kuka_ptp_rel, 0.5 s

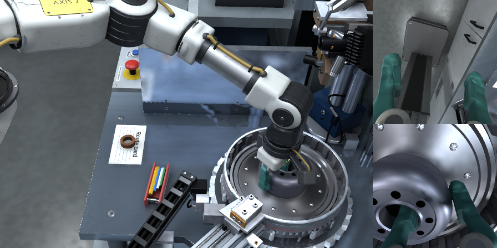R joints 51 97 -73 66 -91 -71 22, 94 -688 96, 0 0 -100, -64 77 0, 33. L joints -26 24 3 111 -1 45 29, 403 -7 274, 0 0 -100, 0 -100 0, 72. Torso joints 883. Camera -452 -528 785, 71 2 -71, 3 -100 1

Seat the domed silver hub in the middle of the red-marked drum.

R: PTP_REL {A1 0.85, A2 1.09, A3 0.46, A4 -1.76, A5 0.25, A6 0.81, A7 0.67}
R: GRIP(20.4)
L: PTP_REL {A1 -0.09, A2 0.06, A3 0.00, A4 -0.12, A5 -0.04, A6 0.08, A7 0.12}
